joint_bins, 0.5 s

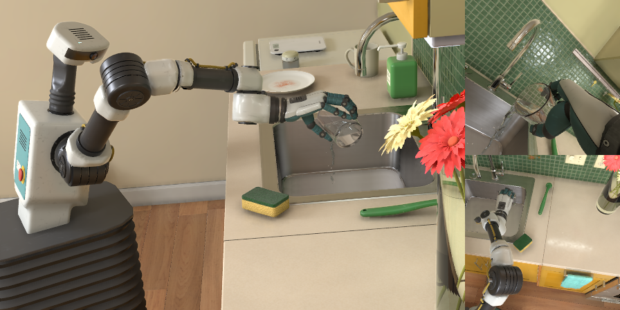R joints 5 143 99 -143 33 -70, 641 -474 1057, 62 -34 -71, 64 -29 71, 67, tips 15 8 124, 21 90 125, 4 90 125, -13 87 122, -27 84 111. Torso joints 132. Camera -239 -1871 1769, 36 83 -42, 90 -43 -10

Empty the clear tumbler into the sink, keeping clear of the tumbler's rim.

129 128 134 104 122 78 138 128 128 128 128 128 128 128 128 128 128 128 128 128 128 128 128
